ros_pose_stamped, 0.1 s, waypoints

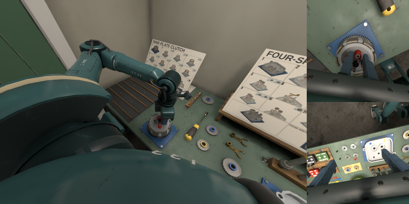R 191 -453 352, 0 0 -100, 0 100 0, 110. L 317 207 88, 0 0 -100, -70 -71 0, 23. Base. Head 44 46. Camera 87 56 488, 50 48 -72, 69 -72 0
right_pose: {position: {x: 0.1906, y: -0.4529, z: 0.3516}, orientation: {x: 0.000, y: -1.000, z: 0.001, w: 0.000}}
right_gripper: {position: 0.1100}
left_pose: {position: {x: 0.3173, y: 0.2069, z: 0.0879}, orientation: {x: 0.925, y: -0.381, z: -0.001, w: 0.001}}
left_gripper: {position: 0.0228}
base: {forward: 0.0000, left: 0.0000, turn_left: 0.000}
head: {pan: 0.767, tilt: 0.806}

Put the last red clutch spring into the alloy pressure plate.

right_pose: {position: {x: 0.1908, y: -0.4527, z: 0.3510}, orientation: {x: 0.000, y: -1.000, z: 0.001, w: 0.000}}
left_pose: {position: {x: 0.3174, y: 0.2069, z: 0.1102}, orientation: {x: 0.925, y: -0.380, z: -0.003, w: 0.002}}
base: {forward: -0.0003, left: 0.0000, turn_left: 0.000}
head: {pan: 0.757, tilt: 0.805}
